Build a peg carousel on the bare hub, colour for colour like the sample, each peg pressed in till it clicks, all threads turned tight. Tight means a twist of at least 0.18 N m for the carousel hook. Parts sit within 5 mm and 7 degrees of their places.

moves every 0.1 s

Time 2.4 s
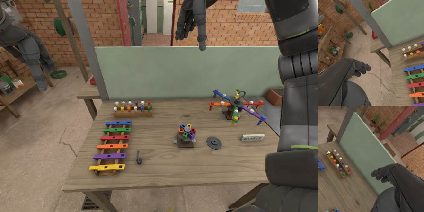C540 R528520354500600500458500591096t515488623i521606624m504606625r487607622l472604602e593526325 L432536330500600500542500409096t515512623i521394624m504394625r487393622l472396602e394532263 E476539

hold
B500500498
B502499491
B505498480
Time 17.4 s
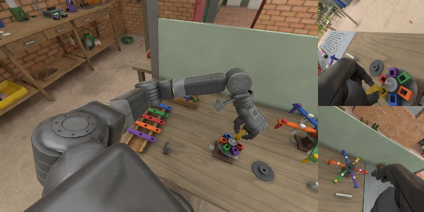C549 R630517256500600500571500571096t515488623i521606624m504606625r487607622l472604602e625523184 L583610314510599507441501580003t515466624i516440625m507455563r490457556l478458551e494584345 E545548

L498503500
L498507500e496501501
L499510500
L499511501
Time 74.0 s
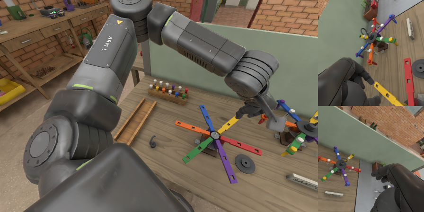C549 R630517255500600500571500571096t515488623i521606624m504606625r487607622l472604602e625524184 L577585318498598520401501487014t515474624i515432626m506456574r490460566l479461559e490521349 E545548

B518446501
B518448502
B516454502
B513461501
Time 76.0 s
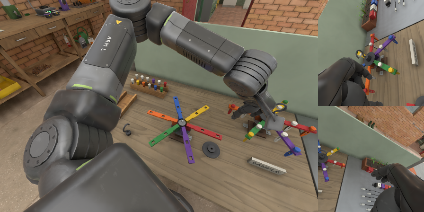C549 R630517256500600500571500571096t515488623i521606624m504606625r487607622l472604602e625524184 L576585318498598520401501487042t515491626i514411627m506456574r490460566l479461559e489521350 E545548

Lt500521497i501483497
hold
hold
hold
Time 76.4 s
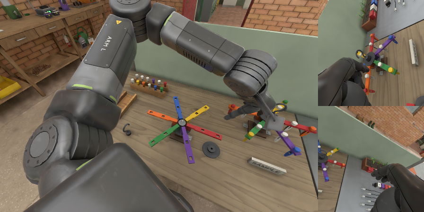C549 R630517256500600500571500571096t515488623i521606624m504606625r487607622l472604602e625524184 L576585318498598520401501487071t515512623i515396624m506456574r490460566l479461559e489521350 E545548

L498502499500509501500t500497501i499504501
L496506499500519503500t500491501i499509501
L494509499499529506500t500489501i500512500
L493512499499536507500t500489500
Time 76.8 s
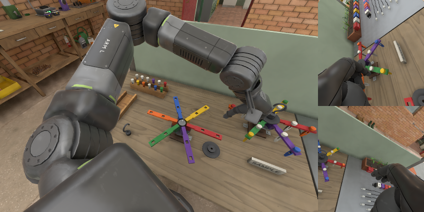C549 R630517256500600500571500571096t515488623i521606624m504606625r487607622l472604602e625524185 L575588317498598520402494520054t515502625i515409627m506456574r490460566l479461559e486524351 E545548

L493513499499540507500t500491496i500504497
L494513498500540507500t500489490i500506490
L494513498500541507500t501488483i501511482
L494513498500541507500t501491486i501510485
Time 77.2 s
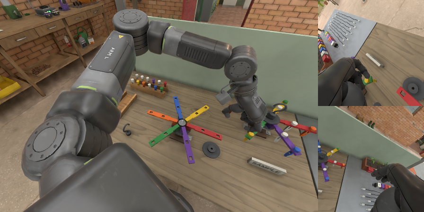C549 R630517256500600500571500571096t515488623i521606624m504606625r487607622l472604602e625524184 L573595317499598520431485571033t516486611i516421611m506456574r490460566l479461559e486533354 E545548

L493512498500541507500t500497497i500501499e520519498
L493512497500541507500t500495498i500503500m500500499r500500499l500500499e523515496
L494512497500541507500t500497498i500503498m500501500r500500501l500500501e528513493
L493513498500541507500t500498498i500502498r500500499l500500499e530513491
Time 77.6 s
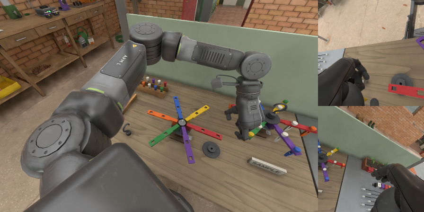C549 R630517256500600500571500571096t515488623i521606624m504606625r487607622l472604602e625524184 L570600316501598520486481597026t516481607i516425609m506457574r490460566l479461560e495540352 E545548

L493513498501541507500t500494498i501505497m500500497r500500497l500500498e531512489
L494513498501541507500t500500499i500500499m500499500r501500500l501500500e531510487
L494513498501541508500m500500501r500500502l500500501e531508485
L493513498501541508500r500500502e529505484
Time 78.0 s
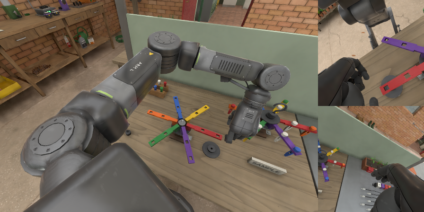C549 R630517256500600500571500571096t515488623i521606624m504606625r487607622l472604602e625523184 L568606315502598519547482587025t516481606i516425608m506456574r490460566l479461559e508545347 E545548

L493514498502541507500l500500501e526504484
L493514498502540507500e524504484
R498499500 L493515498502540507500e523505484
L493517498502540507500e520506485
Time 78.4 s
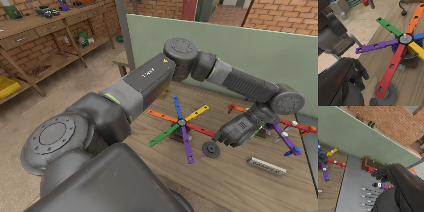C549 R630517256500600500571500571096t515488623i521606624m504606625r487607622l472604602e625524184 L566613314503598520589488544026t516481606i516425608m506457574r490460566l479461560e518547341 E545548

L494518498502540507500e517505486
L494519498502540508500e516505486
L494521499502537507500e513506488
L494524498501532506500e509508491
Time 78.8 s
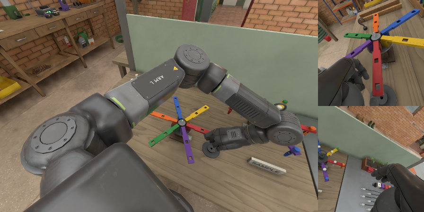C549 R630517256500600500571500571096t515488623i521606624m504606625r487607622l472604602e625524185 L563623314505598520599498488026t516481606i516425608m506457574r490460566l479461560e525550335 E545548

L495529499501520504500e508513492
L497531500500508501500
L499528500
L499521500
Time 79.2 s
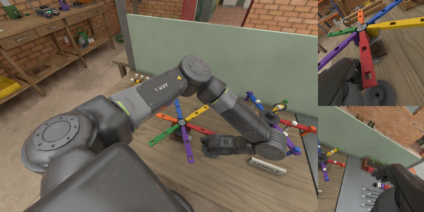C549 R630517256500600500571500571096t515488623i521606624m504606625r487607622l472604602e625523185 L563635313505598520597500475026t516481606i516425608m506457574r490460566l479461560e527556332 E545548

L499512500
hold
hold
hold
hold
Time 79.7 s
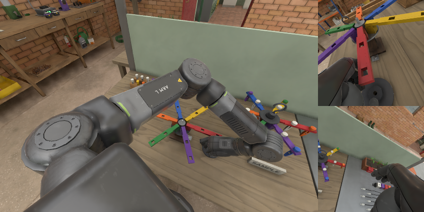C549 R630517256500600500571500571096t515488623i521606624m504606625r487607622l472604602e625523185 L563637313505598520597500476026t516481606i516425608m506457574r490460566l479461560e527558332 E545548

hold
L500506500
L500514499
L500517499
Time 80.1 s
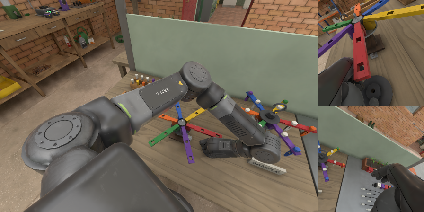C549 R630517256500600500571500571096t515488623i521606624m504606625r487607622l472604602e625523185 L563641313505598520597500476026t516481606i516425608m506457574r490460566l479461560e528560331 E545548

L500514500t500498501i500503500
L499509500t501496500i501505500
L498504500i501505500
L498501500i501505500
